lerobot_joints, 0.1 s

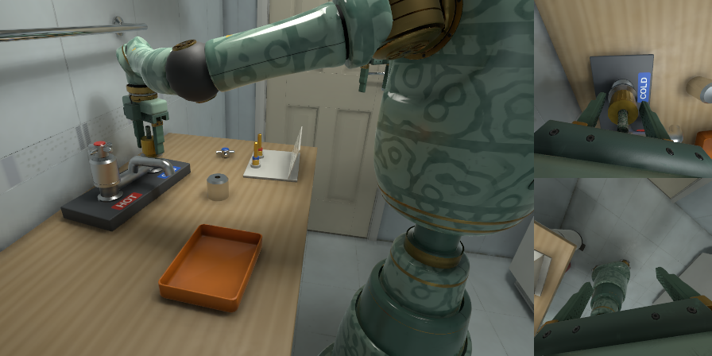R joints 93 54 -88 117 -127 111 -153, 414 -232 203, 0 0 -100, 0 -100 0, 110. L joints 64 52 -56 62 105 -109 -31, 528 481 99, 0 0 -100, -94 -34 0, 59. Torso joints 392. Base. Camera -266 698 409, 72 -53 -45, -58 -81 3
{"right_j1.pos": 92.8, "right_j2.pos": 53.5, "right_j3.pos": -87.7, "right_j4.pos": 116.7, "right_j5.pos": -126.8, "right_j6.pos": 111.3, "right_j7.pos": -153.0, "right_grip.pos": 100, "left_j1.pos": 64.5, "left_j2.pos": 52.2, "left_j3.pos": -56.0, "left_j4.pos": 61.6, "left_j5.pos": 104.8, "left_j6.pos": -108.9, "left_j7.pos": -31.1, "left_grip.pos": 54, "t1.pos": 391.6, "forward.pos": 0.0, "left.pos": 0.0, "turn_left.pos": 0.0}

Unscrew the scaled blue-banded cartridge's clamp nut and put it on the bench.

{"right_j1.pos": 92.8, "right_j2.pos": 53.6, "right_j3.pos": -87.7, "right_j4.pos": 116.8, "right_j5.pos": -126.8, "right_j6.pos": 111.3, "right_j7.pos": -153.0, "right_grip.pos": 100, "left_j1.pos": 64.3, "left_j2.pos": 52.3, "left_j3.pos": -56.0, "left_j4.pos": 62.0, "left_j5.pos": 104.9, "left_j6.pos": -108.9, "left_j7.pos": -30.8, "left_grip.pos": 18, "t1.pos": 391.6, "forward.pos": 0.1, "left.pos": -0.2, "turn_left.pos": 0.0}
